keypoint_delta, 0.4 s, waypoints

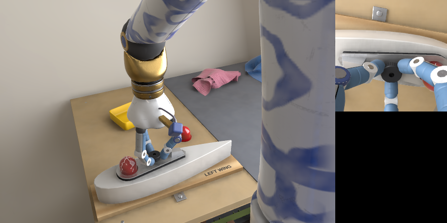R -47 378 448, 0 100 0, -100 0 -3, 19, tips 0 -18 146, 16 9 146, -15 9 146. Base. Camera 1306, -3 52 85, 100 5 0

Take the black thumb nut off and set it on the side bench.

R499500499475501520527501480t500513494i484490491m517492491 B500499500
